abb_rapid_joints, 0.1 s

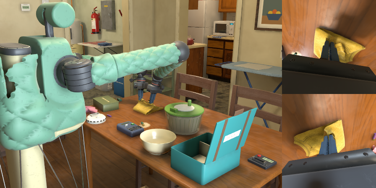R joints 99 13 -120 82 -61 64 146, 801 86 82, -21 13 -97, -98 -2 21, 3. L joints 79 43 -90 94 95 -83 -34, 793 196 82, -19 -15 -97, 97 11 -21, 4. Torso joints 650. Base. Camera -518 -1374 720, 62 74 -28, 76 -64 -1
T_ROB_R: MoveAbsJ [98.8,13.0,-119.6,82.1,-61.1,63.7,146.3], vmax, fine, tool0;
T_ROB_R: g_MoveTo 3.3;
T_ROB_L: MoveAbsJ [79.1,43.4,-90.1,93.9,95.3,-83.1,-33.7], vmax, fine, tool0;
T_ROB_L: g_MoveTo 4.0;
Set_torso [649.6];
Set_base [0.0,0.0,0.0];

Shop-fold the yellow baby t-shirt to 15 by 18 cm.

T_ROB_R: MoveAbsJ [96.8,11.5,-119.0,76.7,-58.8,66.7,144.4], vmax, fine, tool0;
T_ROB_R: g_MoveTo 3.6;
T_ROB_L: MoveAbsJ [78.4,41.4,-89.7,89.0,97.1,-84.6,-35.0], vmax, fine, tool0;
T_ROB_L: g_MoveTo 4.6;
Set_base [0.1,0.2,0.0];
